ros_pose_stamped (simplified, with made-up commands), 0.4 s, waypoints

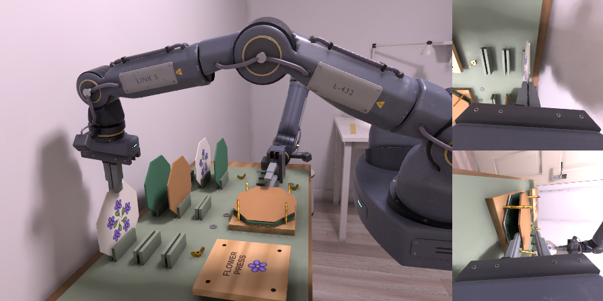R 405 -81 898, 14 95 -28, 0 28 96, 30. L 706 209 993, 12 -15 -98, 99 0 12, 2. Base. Camera 299 776 1252, 25 -93 -28, -97 -24 -5
right_pose: {position: {x: 0.4054, y: -0.0812, z: 0.8979}, orientation: {x: 0.043, y: 0.799, z: 0.597, w: 0.056}}
right_gripper: {position: 0.0299}
left_pose: {position: {x: 0.7056, y: 0.2087, z: 0.9929}, orientation: {x: 0.706, y: 0.702, z: -0.009, w: 0.097}}
left_gripper: {position: 0.0015}
base: {forward: 0.0000, left: 0.0000, turn_left: 0.000}

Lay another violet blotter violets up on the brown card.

right_pose: {position: {x: 0.4048, y: -0.0792, z: 0.8895}, orientation: {x: 0.033, y: 0.881, z: 0.468, w: 0.063}}
left_pose: {position: {x: 0.6952, y: 0.2077, z: 1.0382}, orientation: {x: 0.684, y: 0.722, z: -0.037, w: 0.102}}
left_gripper: {position: 0.0000}
